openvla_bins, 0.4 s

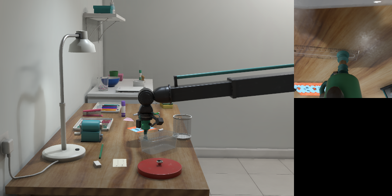R -7 184 1458, -1 98 19, -60 14 -79, 0. Camera 451, 1 -98 -19

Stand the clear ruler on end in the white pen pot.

125 110 125 123 126 132 0
